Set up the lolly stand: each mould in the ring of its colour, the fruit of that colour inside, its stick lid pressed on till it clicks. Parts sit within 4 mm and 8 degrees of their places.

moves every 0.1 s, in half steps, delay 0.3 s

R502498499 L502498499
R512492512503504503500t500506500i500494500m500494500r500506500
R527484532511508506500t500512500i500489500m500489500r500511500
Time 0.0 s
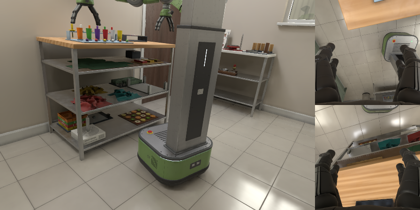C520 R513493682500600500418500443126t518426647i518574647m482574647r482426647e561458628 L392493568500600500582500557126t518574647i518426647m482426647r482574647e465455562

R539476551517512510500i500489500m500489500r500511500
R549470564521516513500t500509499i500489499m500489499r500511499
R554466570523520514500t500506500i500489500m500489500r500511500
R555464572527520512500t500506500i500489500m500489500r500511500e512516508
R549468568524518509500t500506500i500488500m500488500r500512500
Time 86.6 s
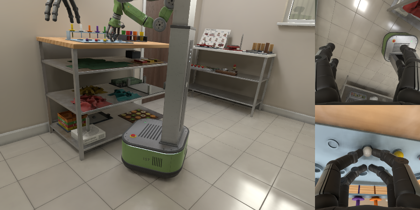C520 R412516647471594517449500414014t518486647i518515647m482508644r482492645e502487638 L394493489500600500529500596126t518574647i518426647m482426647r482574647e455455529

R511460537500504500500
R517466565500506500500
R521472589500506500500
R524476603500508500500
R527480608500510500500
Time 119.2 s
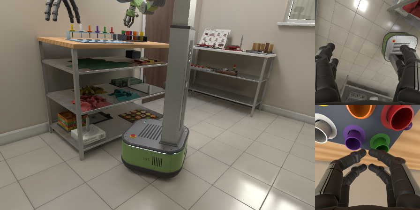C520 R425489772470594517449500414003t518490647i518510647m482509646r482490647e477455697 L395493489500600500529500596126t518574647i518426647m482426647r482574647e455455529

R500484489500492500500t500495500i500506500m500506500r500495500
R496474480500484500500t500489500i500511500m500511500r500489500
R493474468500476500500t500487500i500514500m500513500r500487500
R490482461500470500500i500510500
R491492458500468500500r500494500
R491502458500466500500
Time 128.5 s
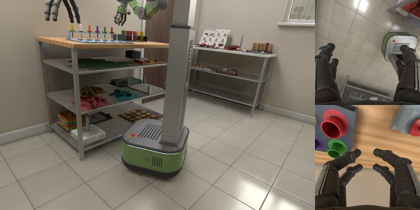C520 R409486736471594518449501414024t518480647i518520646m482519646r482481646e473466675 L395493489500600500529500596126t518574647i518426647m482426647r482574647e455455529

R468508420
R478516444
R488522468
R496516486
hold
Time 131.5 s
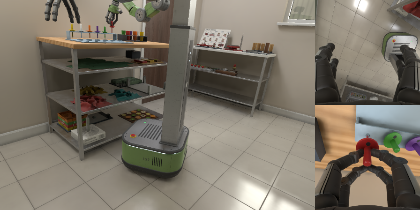C520 R398487708471594518449500414009t518488646i518513646m482507644r482494644e471471662 L394493489500600500529500596126t518574647i518426647m482426647r482574647e455455529

R555480583
R558482584
R555480583
R555480583
R554482579
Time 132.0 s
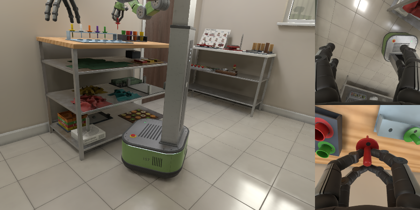C520 R409480725471594517449500414009t518488646i518513646m482507644r482494644e472466670 L395493489500600500529500596126t518574647i518426647m482426647r482574647e455455529

R552492576
R546504567
R535516546
R520522526
R509514511
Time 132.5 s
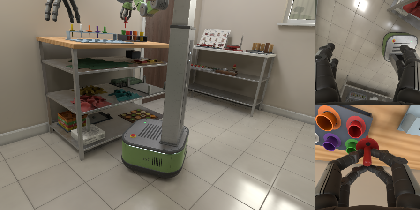C520 R423477747471594517449500414009t518488646i518513646m482507644r482494644e476460682 L395493489500600500529500596126t518574647i518426647m482426647r482574647e455455529

hold
hold
hold
R504524498
R504548500
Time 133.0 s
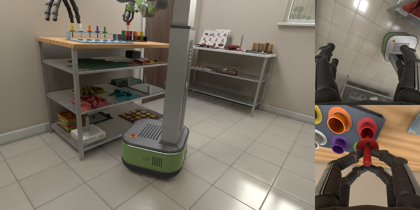C520 R426480753471594517449500414009t518488646i518513646m482507644r482494644e478461685 L395493489500600500529500596126t518574647i518426647m482426647r482574647e455455529

R504558498
R502552499
R501542497
R502528499
R502522499
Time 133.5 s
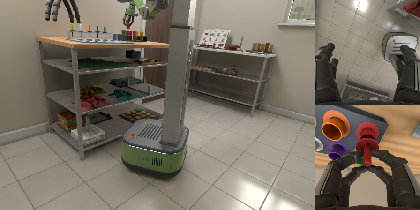C520 R426492753471594517449500414009t518488646i518513646m482507644r482494644e480467682 L395493489500600500529500596126t518574647i518426647m482426647r482574647e455455529

R503524497t500509496i500487495m500494497r500507497
R501534497t500511495i500485494m500491496r500509495
R500540500t500513494i500482492m500489494r500512494
R503540501t501515494i500480491m500487493r500514493
R503538501t501516493i500478490m500484492r500516491
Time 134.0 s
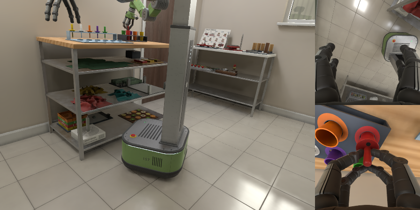C520 R426495752470594519449501414009t518488646i518513646m482507644r482495644e481468681 L395493488500600500529500596126t518574647i518426647m482426647r482574647e455455529

Rt501517493i500475489m500483491r500518490
hold
hold
hold
hold
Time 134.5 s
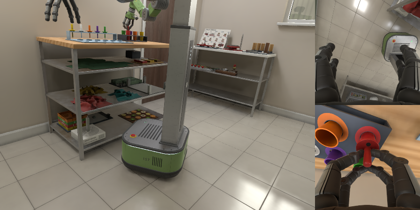C520 R426495753471594519449502414008t518489645i518512645m482506643r482496644e480469682 L395493488500600500529500596126t518574647i518426647m482426647r482574647e455455529

hold
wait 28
R502528499t501512495i500482493m500488494r500513493
R502518499t500504499i500495499m500496499r500504499
R502506499t500499500i500501500m500501500r500499500
R502498499t500498500m500501500r500499500
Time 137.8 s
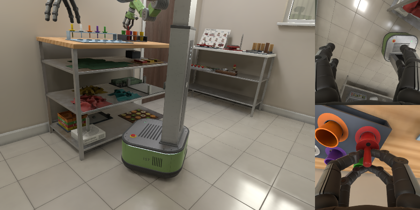C520 R426495753471594519449501414008t518488645i518512645m482506644r482495644e480468682 L395493488500600500529500596126t518574647i518426647m482426647r482574647e455455529

R502494499t500498500i500501500m500502500r500498500
R504488498t500498500i500502500m500502500r500498500
R504470498t500497500i500504500m500503500r500497500
R503452497i500503500
R499440494m500505500r500494500
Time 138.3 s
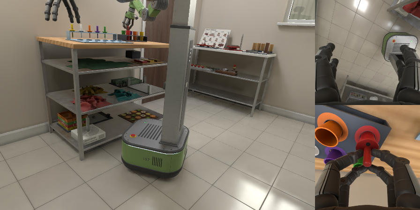C520 R426495753471594517449500414013t518486646i518515645m482509644r482493644e480468682 L394493489500600500529500596126t518574647i518426647m482426647r482574647e455455529

R494440487t501498501i500501501m500507502r500492502
R478452468i500501501m500507502r500492502
R461468445t501498501i500501501r500494502
R451488425i500501501m500503501r500496501
R444504415t500499500
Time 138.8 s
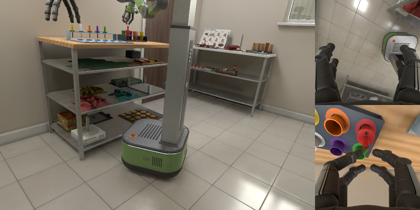C520 R425481751471594518449500414020t518482646i518518645m482515645r482486645e479463684 L395493489500600500529500596126t518574647i518426647m482426647r482574647e455455529

R440512410
R437512409m500501500r500499500
R440514410
R440514410
R440514410
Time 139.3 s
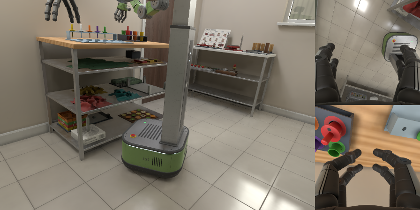C520 R410481730471594518449501414023t519481647i518519647m482518646r482481646e473465674 L394493489500600500529500596126t518574647i518426647m482426647r482574647e455455529

R438514411
R441514414
R446516421
R462520442
R479524466
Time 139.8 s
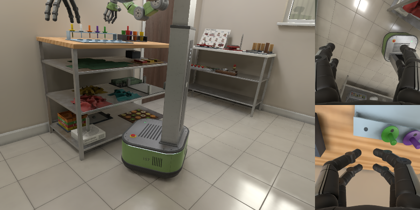C520 R393485706471594518449501414023t519481647i518519647m482519646r482481646e467468663 L394493489500600500529500596126t518574647i518426647m482426647r482574647e455455529

R492518486
hold
hold
hold
hold
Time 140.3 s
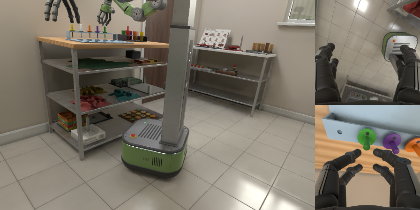C520 R386490694471594518449500414023t519481647i518519647m482519646r482481646e464471657 L394493489500600500529500596126t518574647i518426647m482426647r482574647e455455529

hold
R503500501
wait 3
R503522501t500505500i500495500m500496500r500505500
R503546503
R503552503t500505500i500495500m500496500
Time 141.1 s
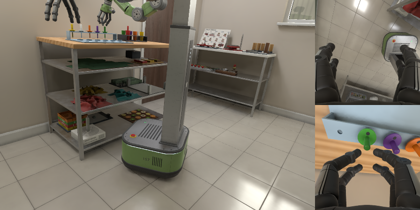C520 R386490695471594518449500414023t519481647i518519647m482519646r482481646e464471657 L394493489500600500529500596126t518574647i518426647m482426647r482574647e455455529

R503542501t500505500i500495500m500496500r500505500
R502524499t500505500i500495500m500496500r500505500
R504508498t499500500i500499500m500496500
Rt500502499i500498499m500499500r500501500
R503502501t500508496i500488495m500491496r500509496
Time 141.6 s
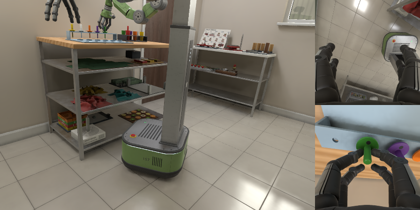C520 R386500695471594517449500414012t519487647i518514647m482514646r482487647e467475656 L394493489500600500529500596126t518574647i518426647m482426647r482574647e455455529

Rt500516493i500479490m500482491r500518491
Rt500520491i500473487m500477488r500523487
Rt500519491i500474487m500482490
Rr500518490
R502496499
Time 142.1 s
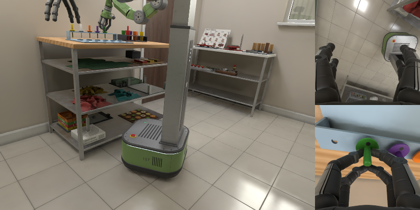C520 R386500695471594518449500414009t518488646i518513646m482506644r482495644e467475656 L394493489500600500529500596126t518574647i518426647m482426647r482574647e455455529

R503480501t500512495i500481492m500490496r500511495
R503458501t500508497i500487495m500496499r500504498
R502444499
R503440501
R506444513
R513450529
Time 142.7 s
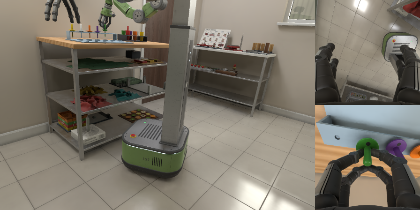C520 R386495695471594518449500414009t518488647i518513646m482507644r482495644e466474656 L394493489500600500529500596126t518574647i518426647m482426647r482574647e455455529

R525462559
R534476585
R541484600
R543486606
R544486607
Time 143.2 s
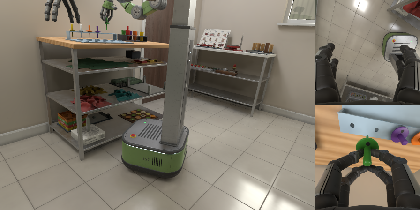C520 R390482706471594518449500414009t518488647i518513646m482507644r482494644e464466663 L394493489500600500529500596126t518574647i518426647m482426647r482574647e455455529

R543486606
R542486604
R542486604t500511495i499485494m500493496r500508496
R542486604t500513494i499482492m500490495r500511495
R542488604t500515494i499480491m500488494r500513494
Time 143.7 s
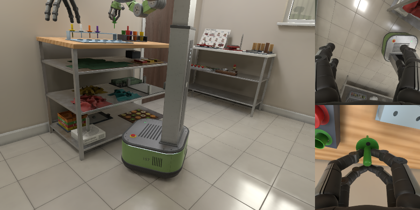C520 R401479735471594517449500414009t518488647i518513646m482507644r482494644e466460679 L395493489500600500529500596126t518574647i518426647m482426647r482574647e455455529

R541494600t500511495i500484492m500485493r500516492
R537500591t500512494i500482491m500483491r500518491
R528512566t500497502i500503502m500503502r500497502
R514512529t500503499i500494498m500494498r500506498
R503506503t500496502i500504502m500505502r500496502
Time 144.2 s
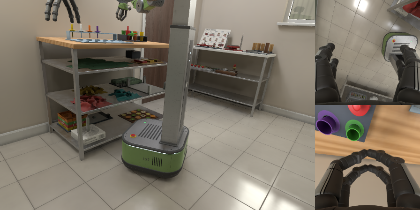C520 R410477760471594517449500414000t518494644i518505644m482506644r482495644e468453692 L395493489500600500529500596126t518574647i518426647m482426647r482574647e455455529

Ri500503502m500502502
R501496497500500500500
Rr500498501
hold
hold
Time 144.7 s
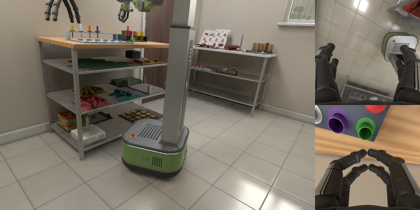C520 R413479767471594517449500414002t518491646i518509646m482510646r482492646e469450696 L395493489500600500529500596126t518574647i518426647m482426647r482574647e455455529

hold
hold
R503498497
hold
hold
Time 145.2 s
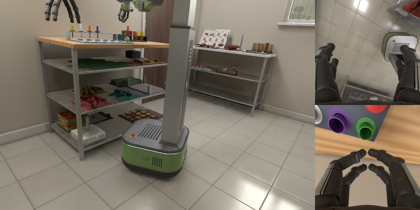C520 R413479767471594517449500414003t518490646i518509647m482509647r482491646e469450696 L395493489500600500529500596126t518574647i518426647m482426647r482574647e455455529

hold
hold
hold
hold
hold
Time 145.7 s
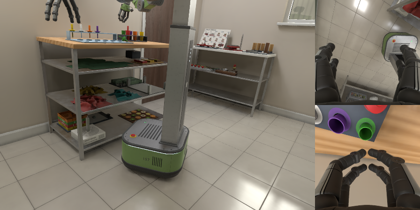C520 R413479767471594517449500414003t518490646i518509647m482509647r482491646e470450696 L395493489500600500529500596126t518574647i518426647m482426647r482574647e455455529

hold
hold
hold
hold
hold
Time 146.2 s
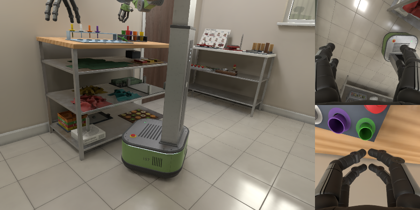C520 R413479767471594517449500414003t518490646i518509647m482509647r482491646e470450696 L395493489500600500529500596126t518574647i518426647m482426647r482574647e455455529

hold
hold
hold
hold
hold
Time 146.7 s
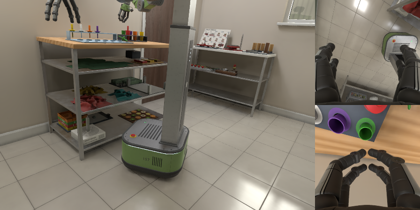C520 R413479767471594517449500414003t518490646i518509647m482509647r482491646e470450696 L395493489500600500529500596126t518574647i518426647m482426647r482574647e455455529

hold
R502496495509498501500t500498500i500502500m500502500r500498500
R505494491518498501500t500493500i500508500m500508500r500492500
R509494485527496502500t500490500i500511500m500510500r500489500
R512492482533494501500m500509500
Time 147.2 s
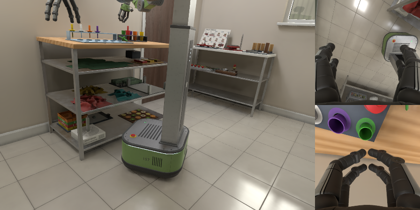C520 R413479767471594518449500414003t518490646i518509647m482509647r482491646e470450696 L395493489500600500529500596126t518574647i518426647m482426647r482574647e455455529

R511490480537494499500
R511490480537494499500
R513492479536494498500
R514492481537496495500
R513492479537496495500
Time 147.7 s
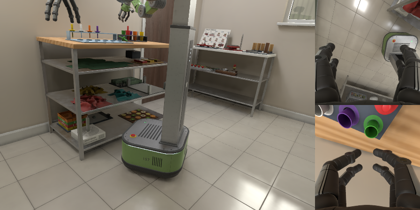C520 R415476763468584544453527416024t518480646i518520647m482520647r482480646e474465683 L395493489500600500529500596126t518574647i518426647m482426647r482574647e455455529

R515492478537494495500
R515494478536494493500
R515494478535494491500
R515494480535494491500
R514494481537492489500
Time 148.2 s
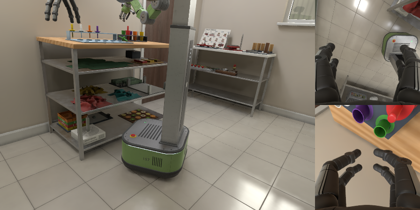C520 R419474759469568567459554426024t518480646i518520647m482520647r482480646e479474671 L394493489500600500529500596126t518574647i518426647m482426647r482574647e455455529

R515496480536492487500
R515496478534492488500
R515498480534492488500
R515498480534492488500
R515498480533492486500
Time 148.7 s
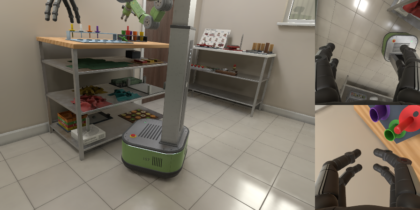C520 R422472753469544585471581448024t518480646i518520647m482520647r482480646e489484655 L394493489500600500529500596126t518574647i518426647m482426647r482574647e455455529

R516500482534490483500
R514502483534490483500
R514502483532490484500
R516502482532490482500
R517504484531490480500
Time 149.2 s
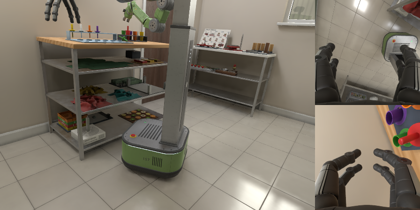C520 R426471749467523592486595471024t518480646i518520647m482520647r482480646e498488646 L395493489500600500529500596126t518574647i518426647m482426647r482574647e455455529

R515504485529488481500
R515504485529488481500
R517506484531488480500
R517508484531488480500
R515508485528488479500
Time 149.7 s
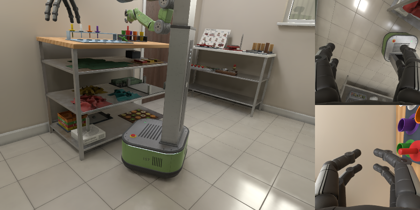C520 R429471744459503591505600499024t518480646i518520647m482520647r482480646e507490637 L395493489500600500529500596126t518574647i518426647m482426647r482574647e455455529

R515508485528488479500
R516510487528486479500
R516512487527486477500
R516512487527486476500
R517510488525486476500
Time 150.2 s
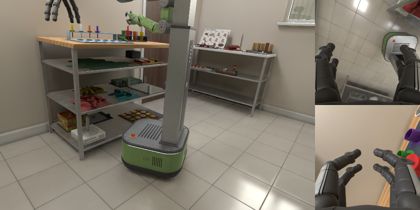C520 R433474739447487584524593530024t518480646i518520647m482520647r482480646e515490628 L394493489500600500529500596126t518574647i518426647m482426647r482574647e455455529

R517512488525486476500
R514514487524486475500
R512518488521484473500
R512520488521484473500
R513520490521484473500
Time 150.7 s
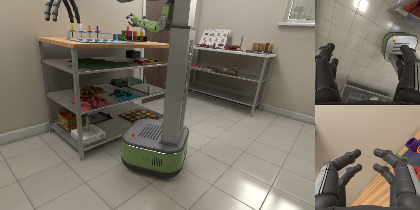C520 R436477736435482574537578551024t518480646i518520647m482520647r482480646e515485623 L395493489500600500529500596126t518574647i518426647m482426647r482574647e455455529

R513518490519484472500
R511520491516484471500
R511522491516482471500
R512522493516482471500e486494513
R510522493516482471500
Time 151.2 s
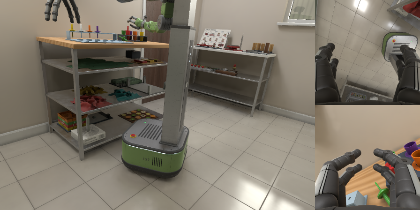C520 R438482732421488560545555570024t518480646i518520647m482520647r482480646e512483622 L395493489500600500529500596126t518574647i518426647m482426647r482574647e455455529

R508520494515482470500
R509522496513482470500
R509522496513480470500
R507522495513480470500
R507520495511480469500
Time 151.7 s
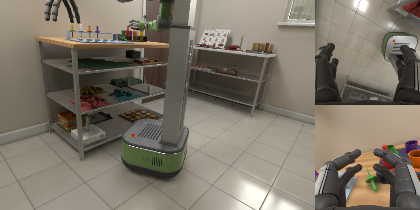C520 R440489730411504545544531584024t518480646i518520647m482520647r482480646e508482625 L395493489500600500529500596126t518574647i518426647m482426647r482574647e455454529

R507520497511480469500
R506520498512480471500
R506522498510480472500
R506516498508484477500
R504510498506488482500
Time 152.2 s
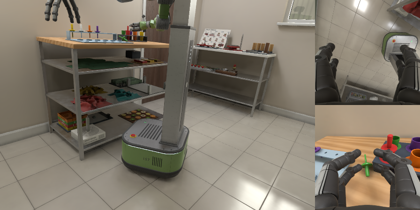C520 R442496728408526529532508594024t518480646i518520647m482520647r482480646e507482634 L395493489500600500529500596126t518574647i518426647m482426647r482574647e455454529

R502506499502492490500
hold
hold
hold
R501518497502502504500t500502499i500497499m500497499r500503499e501514493
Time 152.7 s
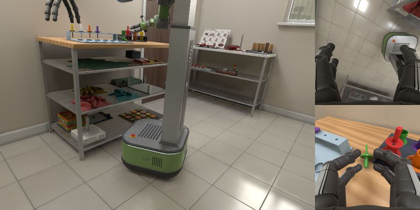C520 R442499728410538521523500597024t518480646i518520647m482520647r482480646e506482638 L395493489500600500529500596126t518574647i518426647m482426647r482574647e455454529

R500538496501504506500t500508497i500488496m500488496r500511496
R493552494502504510500t500502499i500496499m500496499r500503499
R487554495503504512500t500507498i500489496m500488496r500511496
R475554498502504510500t500496502i500505502m500505502r500495502
R465544504504504509500t500497502m500506502
R464532507r500493503
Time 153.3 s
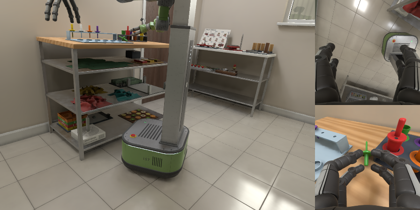C520 R441506727409533523525500597012t518485644i518513644m482513644r482486644e506484636 L394493489500600500529500596126t518574647i518426647m482426647r482574647e455455529

R466520508
R473512507
R483506505
R494502501
hold
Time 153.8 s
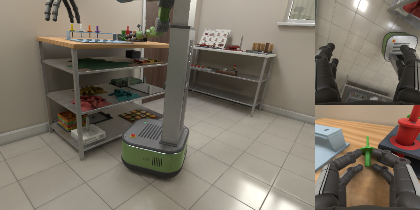C520 R432516728407527526527500596019t518482647i518517646m482518646r482482646e506487637 L394493489500600500529500596126t518574647i518426647m482426647r482574647e455455529

R502498499
hold
Rt500503500i500498500m500498500r500502500
Rt500505500i500496500m500495500r500505500
Rt500505500
Rt500505500i500496500m500495500r500505500
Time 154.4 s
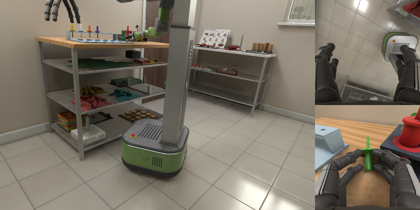C520 R430517728407527526527500596020t518482647i518518646m482518646r482482646e506487639 L395493489500600500529500596126t518574647i518426647m482426647r482574647e455455529

Rt500504500i500496500m500495500r500505500
Rt500503500i500496500m500500499r500500499
Rt500502499i500497499m500495498r500505498
Rt500507496i500490495m500487494r500513494
Rt500512493i500482490m500478490r500522490
